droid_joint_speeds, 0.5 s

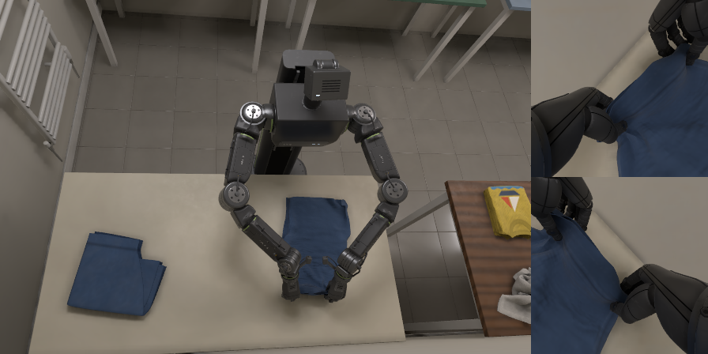R joints 84 20 -101 67 65 -49 52, 667 -64 30, -6 5 -100, 99 14 -5, 3, tips 13 32 103, 19 47 106, 4 47 106, -11 40 102, -23 41 92. L joints 86 20 -105 64 74 -44 42, 675 76 30, -6 -4 -100, -97 24 5, 2, tips 14 -39 101, 17 -55 105, 3 -52 105, -11 -48 102, -24 -50 92. Torso joints 659. Base. Camera 806 -352 1445, -40 14 -91, 7 99 12

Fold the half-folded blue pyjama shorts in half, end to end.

[0.18, 0.16, 0.05, 0.36, 0.03, -0.21, 0.11, 1.00, 0.000, 0.000, 0.000, 0.000, 0.000, 0.000, 0.000, 0.000, 0.000, 0.000, 0.000, 0.000, 0.000, 0.000, 0.000, 0.20, 0.18, 0.03, 0.41, -0.05, -0.18, 0.20, 1.00, 0.000, 0.000, 0.000, 0.000, 0.000, 0.000, 0.000, 0.000, 0.000, 0.000, 0.000, 0.000, 0.000, 0.000, 0.000, -0.002, 0.000, 0.000, 0.000]
